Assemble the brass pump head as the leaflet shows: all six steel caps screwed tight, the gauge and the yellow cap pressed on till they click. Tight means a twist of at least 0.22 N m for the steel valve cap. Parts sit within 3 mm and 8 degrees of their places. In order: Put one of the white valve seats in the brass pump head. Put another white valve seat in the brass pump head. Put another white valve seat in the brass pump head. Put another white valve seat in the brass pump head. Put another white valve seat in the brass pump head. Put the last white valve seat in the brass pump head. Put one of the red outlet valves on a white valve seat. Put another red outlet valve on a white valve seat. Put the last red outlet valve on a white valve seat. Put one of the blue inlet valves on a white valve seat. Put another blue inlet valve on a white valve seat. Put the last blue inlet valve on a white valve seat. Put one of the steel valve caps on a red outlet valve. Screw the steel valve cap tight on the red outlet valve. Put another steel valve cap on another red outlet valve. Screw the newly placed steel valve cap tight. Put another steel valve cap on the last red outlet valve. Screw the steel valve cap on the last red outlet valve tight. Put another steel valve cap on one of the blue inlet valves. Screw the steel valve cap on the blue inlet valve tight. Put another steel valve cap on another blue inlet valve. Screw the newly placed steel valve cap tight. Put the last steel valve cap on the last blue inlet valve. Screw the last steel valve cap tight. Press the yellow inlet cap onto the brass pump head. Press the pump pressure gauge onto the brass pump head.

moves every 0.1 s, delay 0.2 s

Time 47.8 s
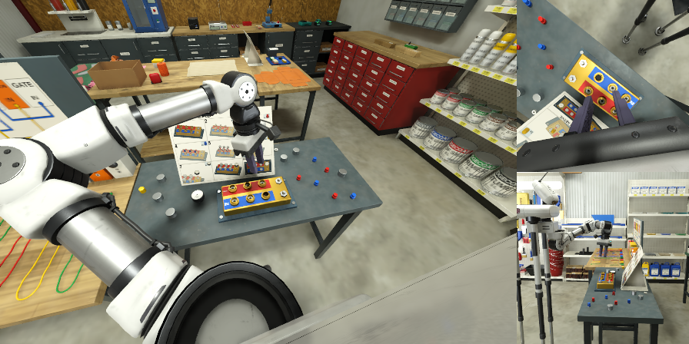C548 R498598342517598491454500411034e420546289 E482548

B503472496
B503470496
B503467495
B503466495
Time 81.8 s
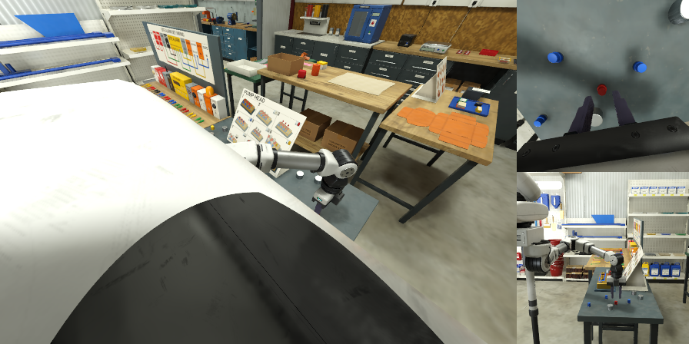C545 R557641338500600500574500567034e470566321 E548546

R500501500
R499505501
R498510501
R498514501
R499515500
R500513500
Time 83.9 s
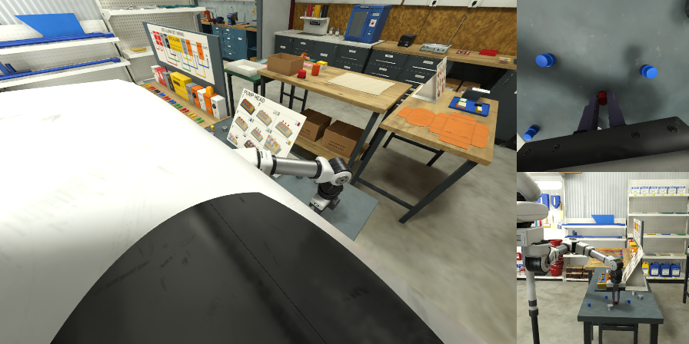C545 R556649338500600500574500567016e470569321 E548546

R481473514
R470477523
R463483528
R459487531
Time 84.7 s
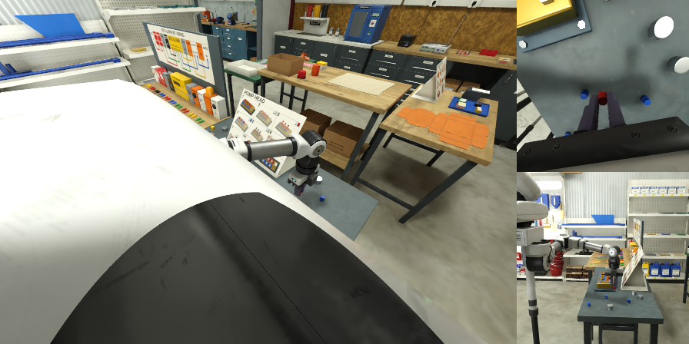C545 R534634356500600500575500567016e455564311 E548546

R458489531
R458489531
R459489532
R459489532
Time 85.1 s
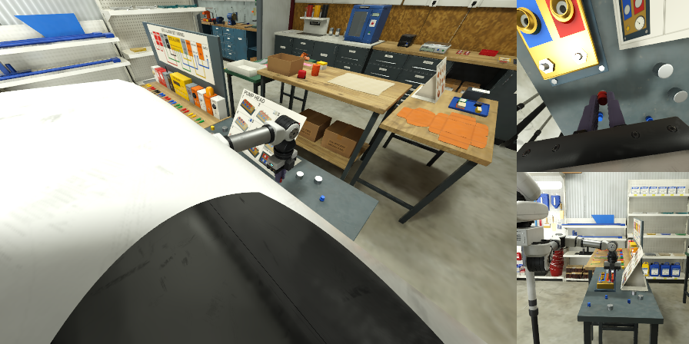C545 R516629369500600499575500567016e451563307 E548546

R459490531
R463495528
R470502523
R481510515
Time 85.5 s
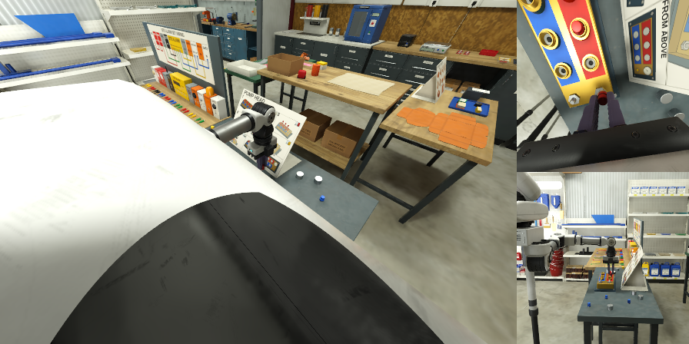C545 R499625383501600499574500567016e451563307 E548546

R491513507
R498510502
hold
R500500500
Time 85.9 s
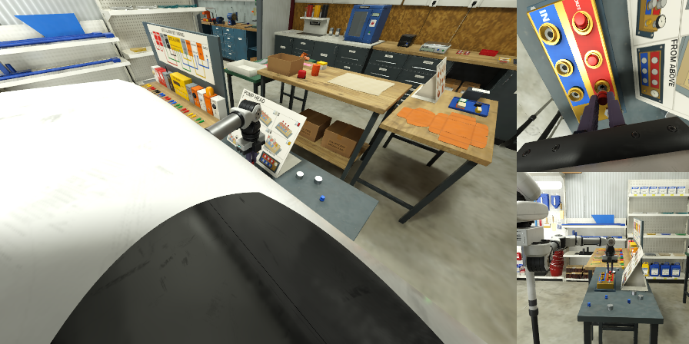C545 R492629388500600500575500567016e451566308 E548546

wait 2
R500500500
R500502500
R499505499
R499507499
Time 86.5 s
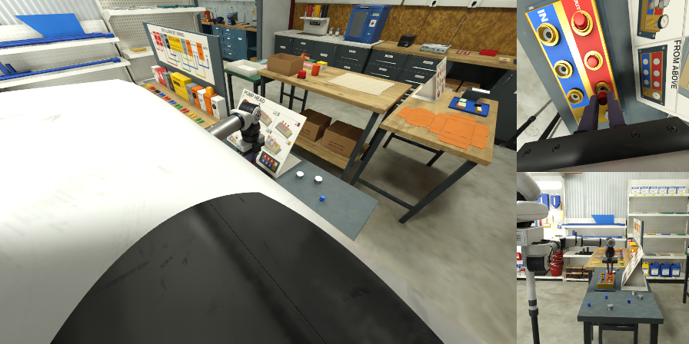C545 R492629388500600500575500567016e451566308 E548546

R500507500
R500507500
R500507500
R500506500
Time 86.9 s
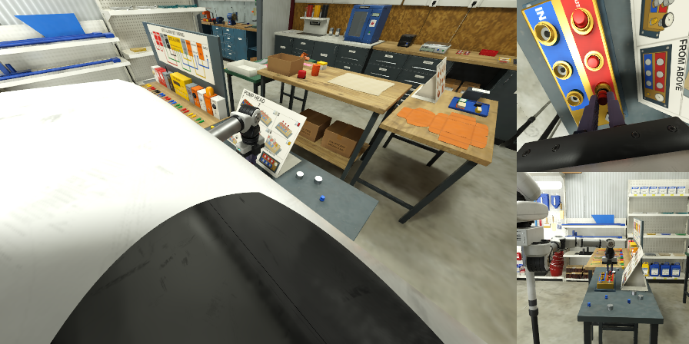C545 R491632388500600500574500567016e451567308 E548546

R500506500
R500505500
R500504500
R500502500500500500518
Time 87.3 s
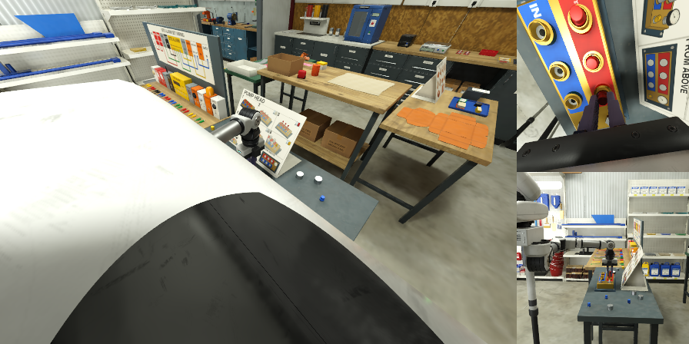C545 R491635388500600500574500567016e451569308 E548546

hold
hold
hold
hold
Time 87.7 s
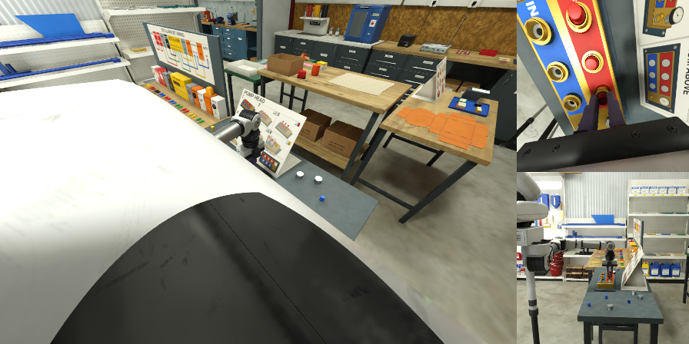C545 R491635388500600500574500567016e451569308 E548546

hold
hold
hold
R501493499
R503486497
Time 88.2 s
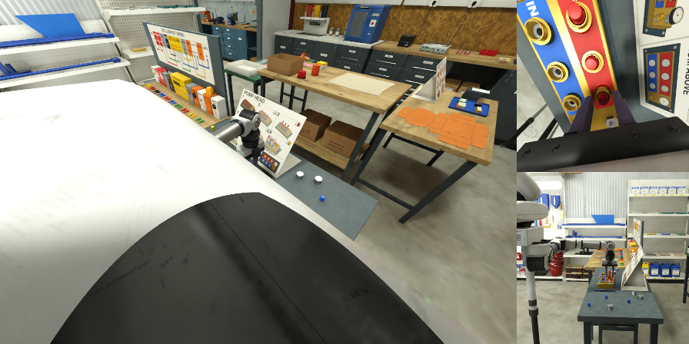C545 R491635388500600500574500567034e451569308 E548546

R511487488
R520493477
R528500468
R532505464
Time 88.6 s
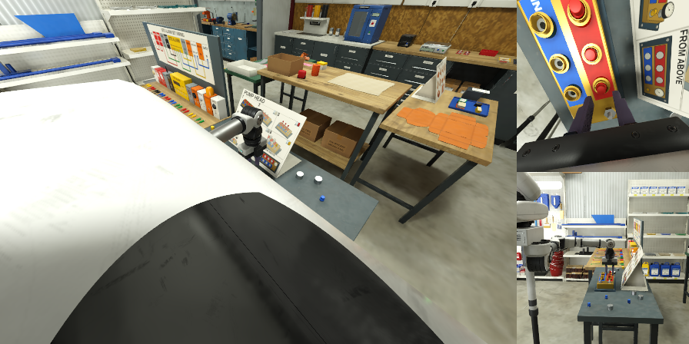C545 R496631383500600500574500567034e449566306 E548546

R533508462
R533509462
R533509462
R534509462
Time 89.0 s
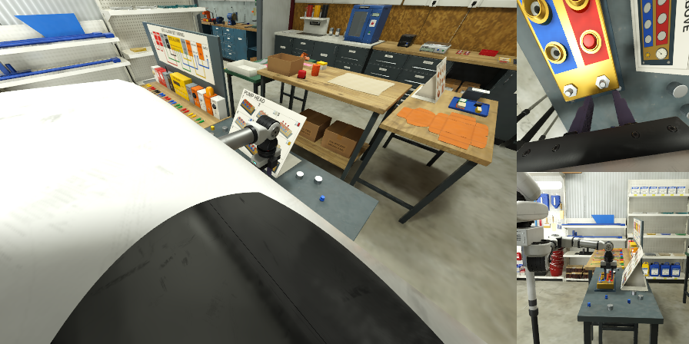C545 R510633367500600500575500567034e447565303 E548546

R534508462e502505503
R533508463e504504505
R529509467
R524509472
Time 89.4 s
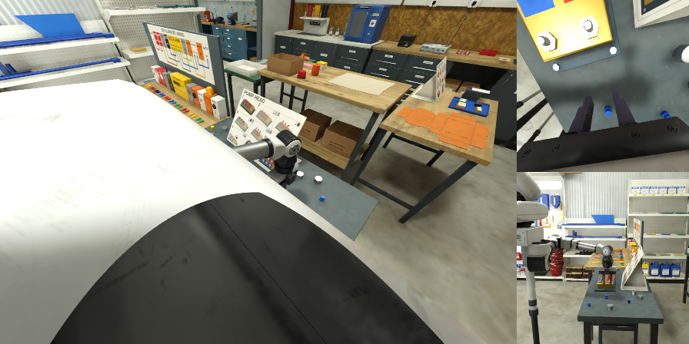C545 R524637351500600500574500567034e447565304 E548546

R517511481
R509511490
R504507496
hold
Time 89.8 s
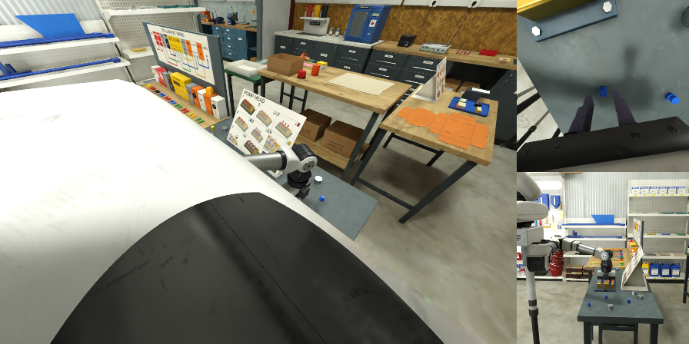C545 R531641342500600500574500567034e450567306 E548546

hold
hold
R499505500
R499511500
R499514500
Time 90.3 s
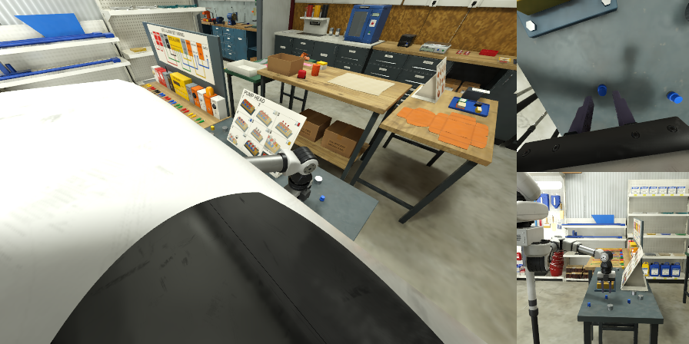C545 R531642342500600500574500567034e450567307 E548546

R500514500
R500512500
R500509501
hold
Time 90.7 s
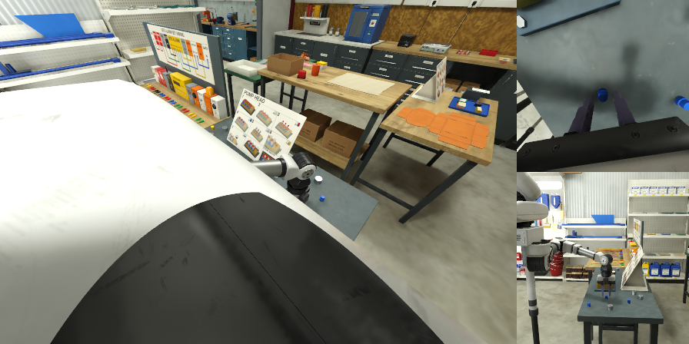C545 R531648342500600500575500567034e450570307 E548546

R500501500
R500500499500500500476
hold
hold
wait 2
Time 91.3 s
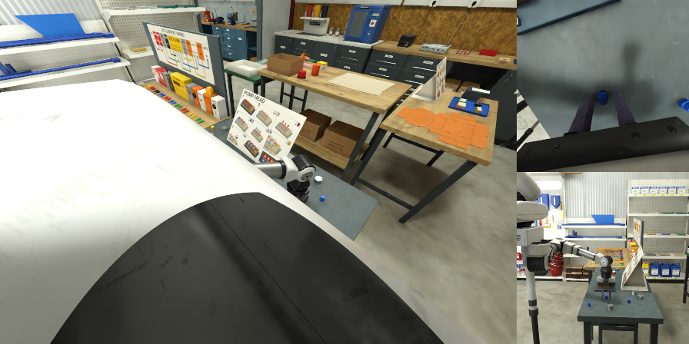C545 R531649342500600500574500567034e450571307 E548546

hold
hold
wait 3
R500492500
R498483501
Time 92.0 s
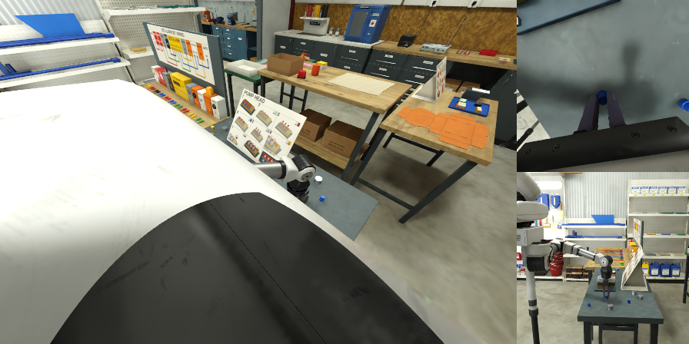C545 R531649342500600500574500567016e450571307 E548546

R493473505
R486468511
R476469520
R467476527
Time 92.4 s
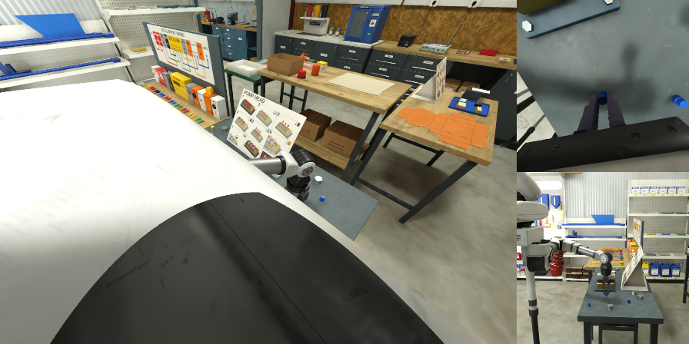C545 R529641343500600500575500567016e448565305 E548546

R461484531
R459490532
R458492533
R458493533
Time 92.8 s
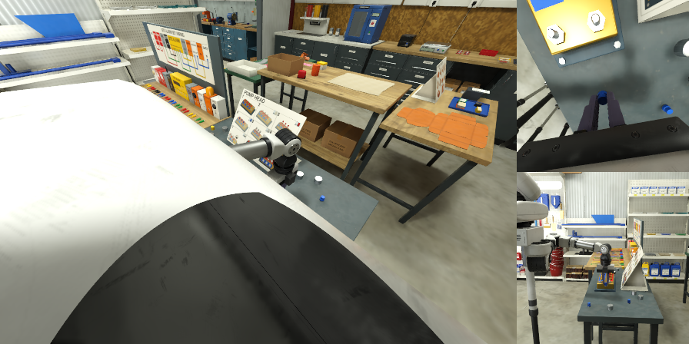C545 R515632355501600500574500567016e444563299 E548546

R458493533
R459493533
R459493533
R459493533
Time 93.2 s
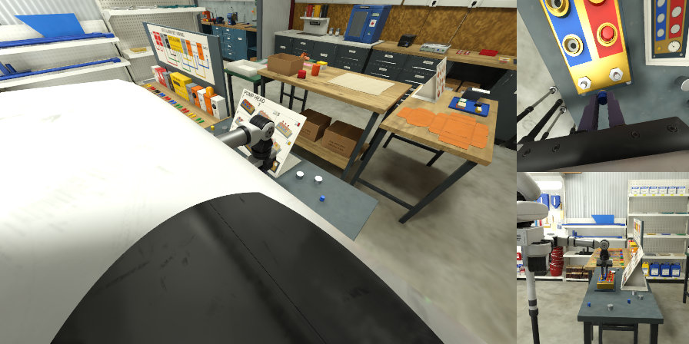C545 R497629369501600499574500567016e442563298 E548546

R458493533
R458493533
R459494533
R460495532
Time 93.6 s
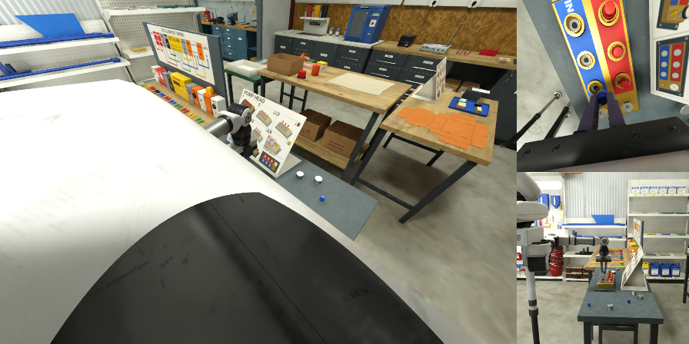C545 R479626383501600499574500567016e445564301 E548546

R464500529
R470505525
R481511516
R491514507
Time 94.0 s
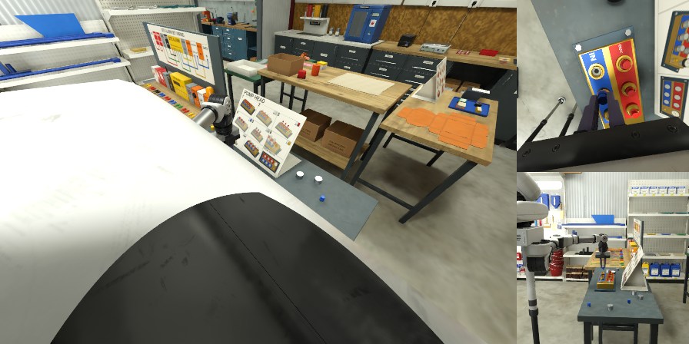C545 R463625396501600499574500567016e451567308 E548546

R498510502
hold
hold
hold
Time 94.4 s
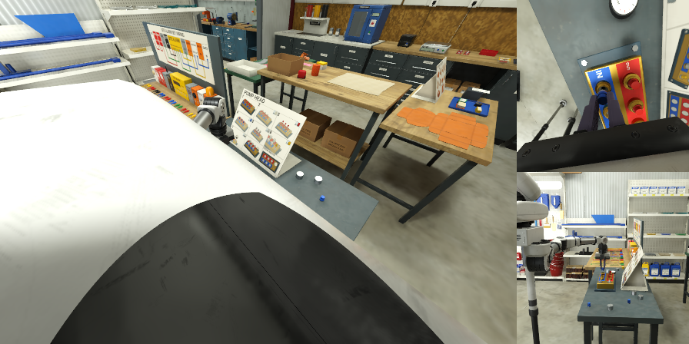C545 R460629399500600500575500567016e452569309 E548546

R500503500
R501507500
R501508500
R500507500
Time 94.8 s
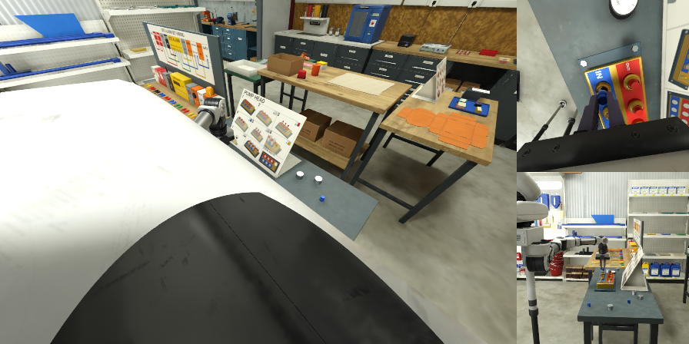C545 R460630399500600500574500567016e452569309 E548546

R500507500
R500507500
R500507500
R500506500
